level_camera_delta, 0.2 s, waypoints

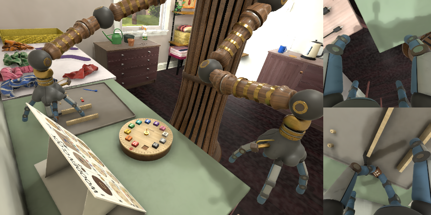R -461 570 716, 0 100 0, 31 0 -95, 19, tips 0 -20 178, 123 0 174, 1 19 178, -122 0 173. L 411 496 406, 0 100 0, -87 0 50, 195, tips 0 110 179, 110 0 179, 0 -110 179, -110 0 179. Base. Camera 603, 6 54 84, 99 -10 0

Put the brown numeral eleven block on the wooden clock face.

R519480512500505500485t500508496i495500502m499490495r504500503 L500500500 B500500500
